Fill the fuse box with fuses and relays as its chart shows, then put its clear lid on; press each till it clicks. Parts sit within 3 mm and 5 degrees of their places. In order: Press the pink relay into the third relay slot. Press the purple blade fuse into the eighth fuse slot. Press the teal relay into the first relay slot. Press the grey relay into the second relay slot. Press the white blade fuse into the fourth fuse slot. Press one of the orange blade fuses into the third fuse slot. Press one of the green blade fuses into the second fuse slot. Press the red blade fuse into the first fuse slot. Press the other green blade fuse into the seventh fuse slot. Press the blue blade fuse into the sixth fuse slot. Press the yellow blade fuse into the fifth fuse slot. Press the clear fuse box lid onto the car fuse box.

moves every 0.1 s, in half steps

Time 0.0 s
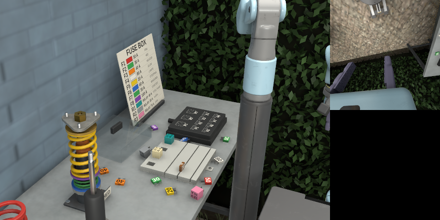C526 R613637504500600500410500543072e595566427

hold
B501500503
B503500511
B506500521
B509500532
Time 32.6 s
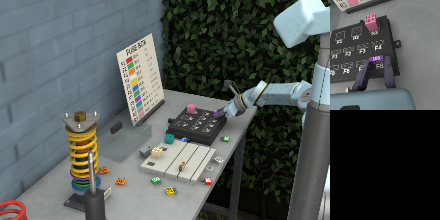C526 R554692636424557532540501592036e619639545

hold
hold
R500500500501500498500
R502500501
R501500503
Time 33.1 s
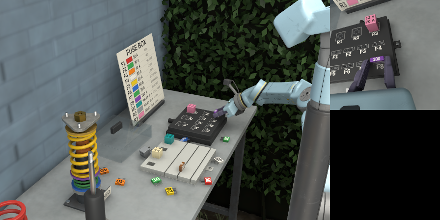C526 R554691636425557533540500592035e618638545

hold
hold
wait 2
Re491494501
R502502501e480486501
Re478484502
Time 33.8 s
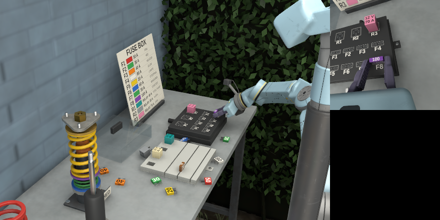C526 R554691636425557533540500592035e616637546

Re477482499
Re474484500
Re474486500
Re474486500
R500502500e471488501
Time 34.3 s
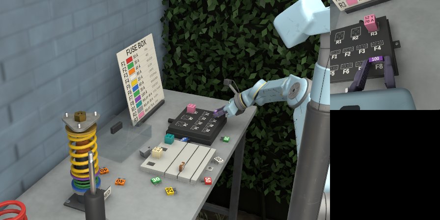C526 R554691636425557533540500592035e609632545

Re470488500
hold
hold
hold
hold
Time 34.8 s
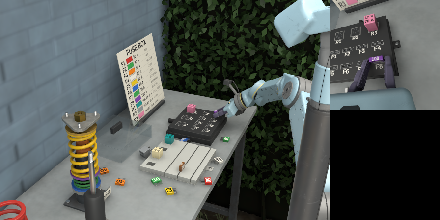C526 R554691636425557533540500592035e605631545

R500500500
hold
R503500499
R508498497
R514490493
R516478487
R498470473499500497503
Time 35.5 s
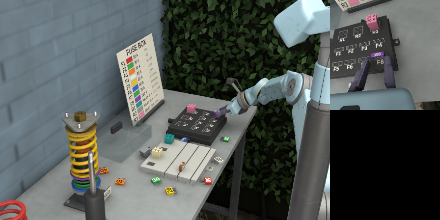C526 R557688634425558533540500592035e607628544

R464464455498500495500
R434464439496500494500
R420474426497500492500
R412484419496500490500
R409490417495500491500
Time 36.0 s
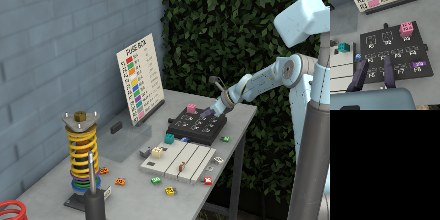C526 R537681615430564531540500591038e600609534

R409496417495500491500
R410504418495500491500
R415510422497498492500
R425516430497498492500
R442520446496500494500
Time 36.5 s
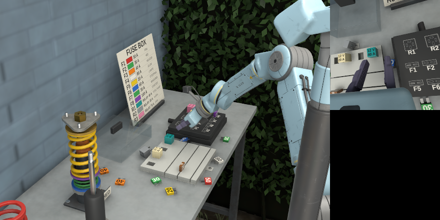C526 R515683594434570529540500592038e586599526

R461524464
R480524481499500497500
R493520495
R498512499
hold
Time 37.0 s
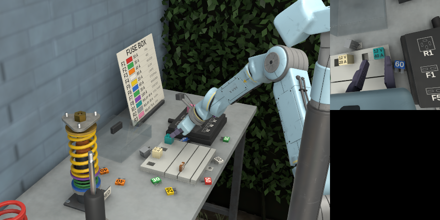C526 R511688591435571528540500592038e583600527

hold
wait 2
R497504503
R491508505
R484518508
R480524511
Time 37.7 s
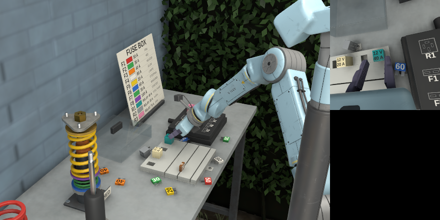C526 R509690592435571528540500592038e582602528

R484526508
R489522506
R492516503
R496512500
hold
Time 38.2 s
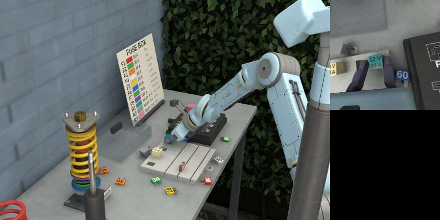C526 R506695593435571528540500592038e580607532

R499502497
hold
R500500500500500500462
hold
hold
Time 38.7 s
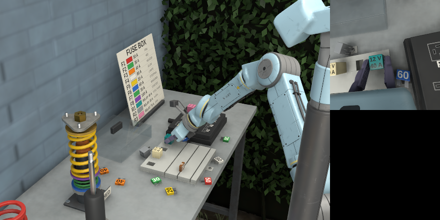C526 R506696593435571528540500592028e581607532

hold
hold
hold
hold
hold
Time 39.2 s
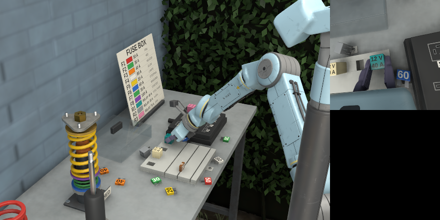C526 R506696593435571528540500592027e580607532

R500494500
R500488500
R502476501
R502464505
R512454529
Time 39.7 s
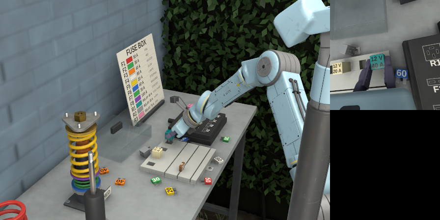C526 R506690593435571528540500592027e579604529

R523450555
R532460574
R537472584
R536488580
R532498565
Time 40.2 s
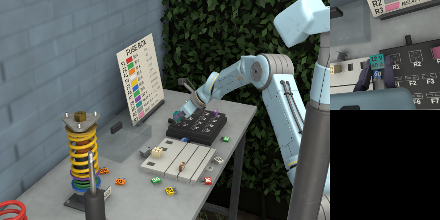C526 R514681612435571528540500592027e576608531

R519510542
R509520521
R503518508
R501512503
hold
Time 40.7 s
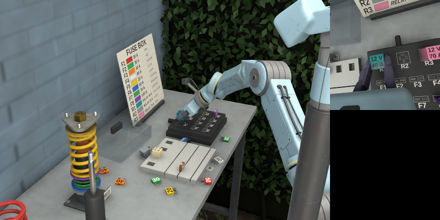C526 R517685619435571528540500592027e576613535

hold
hold
R498504499
R498508499502500501500
R498508499
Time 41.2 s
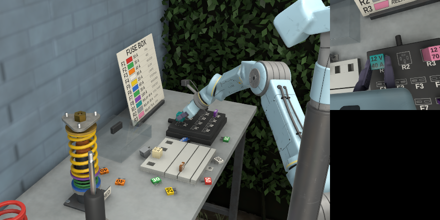C526 R517686618435571529540499592027e576614536

R500506500
R500508500
R500510500
R500510500
R500512500
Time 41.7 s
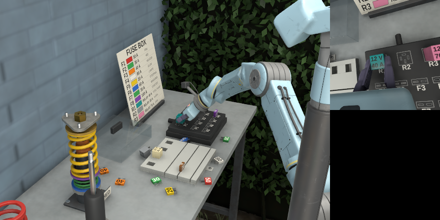C526 R517688619435570529540499592027e577615536

R500512500
R500516500
hold
hold
R498518499
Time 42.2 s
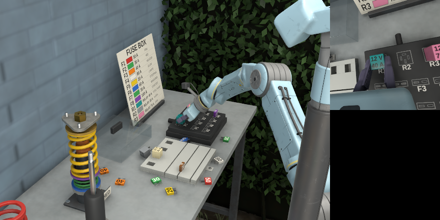C526 R517689619435570529540500592027e577615537

R498524499
R498528499
R498532499
R498536499
R498536499
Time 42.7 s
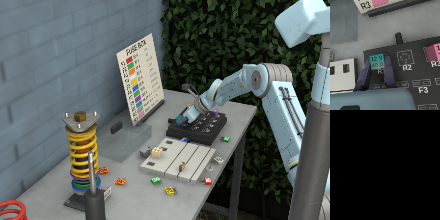C526 R517690618434569529540499592027e578616537

R498536499497500497500
hold
hold
R498518499
R498502499497500497510
R498498499499500497507
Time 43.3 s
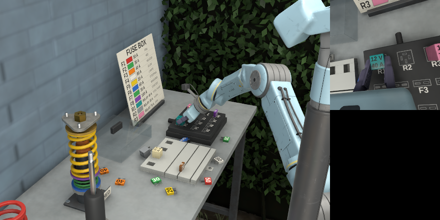C526 R517690619435570529540500592029e577616537

hold
hold
hold
R500498500
R501498503
hold
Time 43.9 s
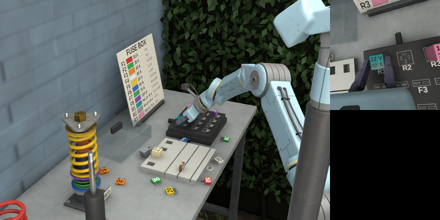C526 R517690619435570529540500592034e577616537

hold
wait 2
R502496501
R500486500
R500470500
R495460496502498496503
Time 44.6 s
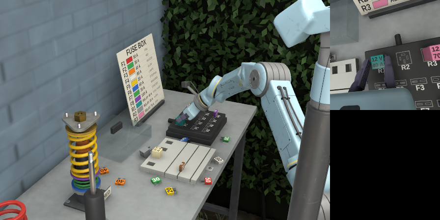C526 R517686619435570529540500592034e577614536

R478468476508488480500
R457486452515476463500
R447496439517468453500
R444500436517464449500
R443504433512462449500
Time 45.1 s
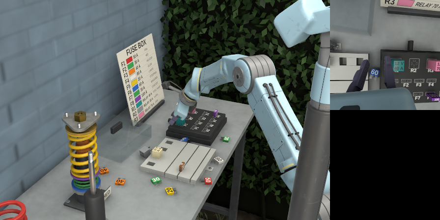C526 R507682606455585526514478596037e560606525

R443506433510460448500
R443508433506458448500e421508457
R443510433502456449500
R445512434499456450500
R444512432496456453500
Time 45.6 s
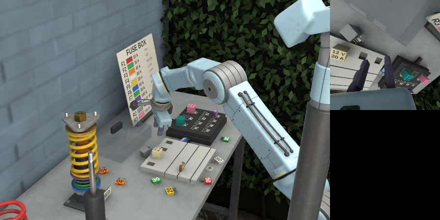C526 R492684588490597520464477590037e538609513

R450514438492458456500
R455516447490464461500
R465520460492474473500
R478520474494482482500
R490518487
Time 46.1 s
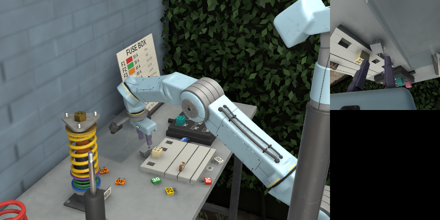C526 R481688575515598515435499576037e525619508

R497514497499498497500
R500506500
R500502500
hold
hold
R500504500
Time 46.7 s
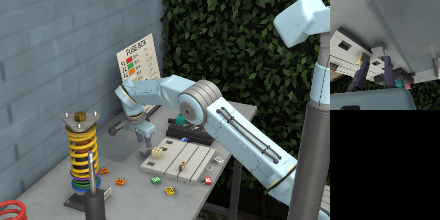C526 R481690575516598515434500575037e525620508

R500510500503498499500
R500520500504496500500
R500526500506496500500
R500524500504498500500
R500520500
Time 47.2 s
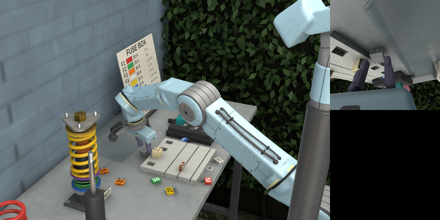C526 R481695575516597519432497574037e523621507

R499516502
R500510500
hold
R503500499
R503500499500500500463
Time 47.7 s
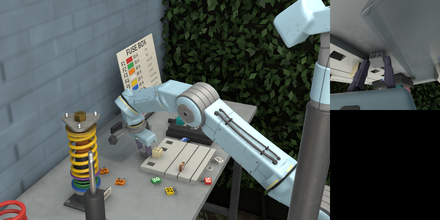C526 R481697575516597519432497574037e523621507

hold
hold
hold
hold
hold
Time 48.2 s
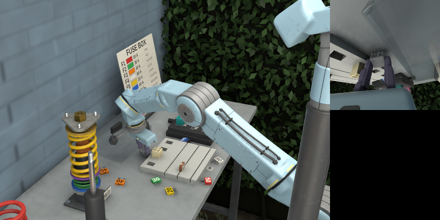C526 R481697574516597519432497574027e523621507

hold
hold
R500494500
R500486500
R502470501
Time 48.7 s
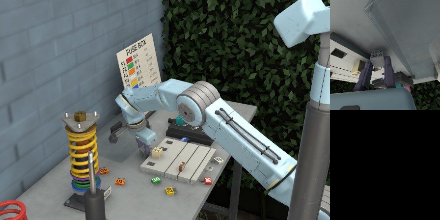C526 R481695574516597519432497574027e523621507

R508456501497500501500
R527436502493500506500
R551426508489502511500
R578444510483502515500
R592482512480502518500
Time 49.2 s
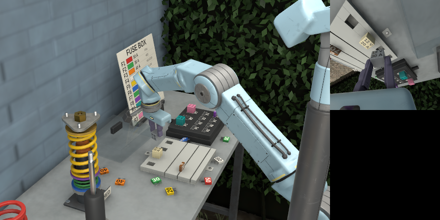C526 R495680576508599508433499574027e534608508

R583524513482502517500
R558554506487502512500
R529558503491500505500
R513544501497500503500
R500526500
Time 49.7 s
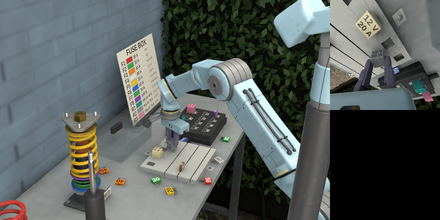C526 R506692578500600499434500575027e544606515

R500514500
hold
R500502500
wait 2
R500500500
hold
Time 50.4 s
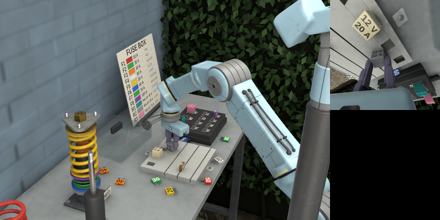C526 R506693578500600500434500575027e544607515

R500500500500500500510
R500500500500500500507
R500498500
hold
hold
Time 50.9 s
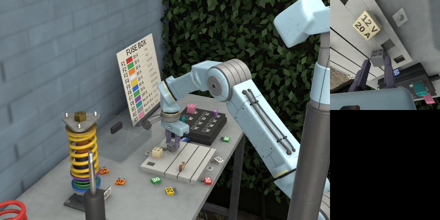C526 R506693578500600500434500575034e544607515

R498500504
R496498505
hold
hold
hold
R500496500
